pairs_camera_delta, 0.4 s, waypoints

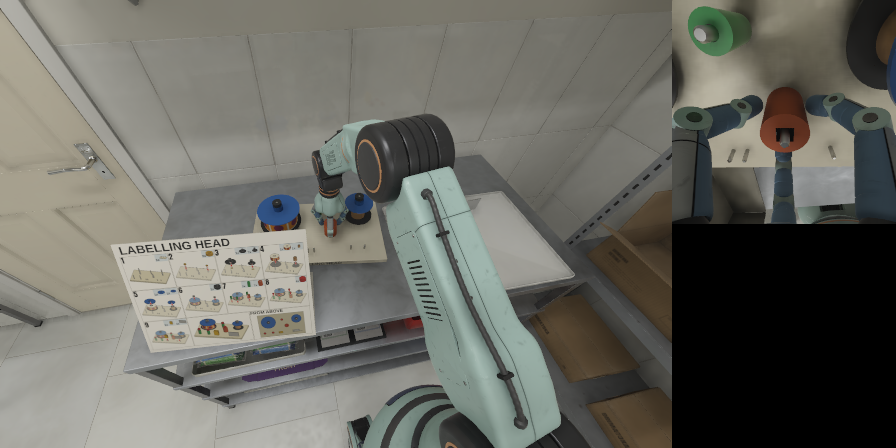R -19 4 864, 0 65 76, 88 36 -30, 46, tips 0 -31 146, 27 16 146, -28 16 146. Base. Head -12 50. Camera 1564, 0 -65 -76

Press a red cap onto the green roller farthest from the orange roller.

position x=+0 y=-8 z=-10 grip=+5 thumb thumb_x=+0 thumb_y=-3 thumb_z=+0 index index_x=+2 index_y=+2 index_z=+0 middle middle_x=-1 middle_y=+1 middle_z=+0 | base forward=+0 left=+0 turn_left=+0.0
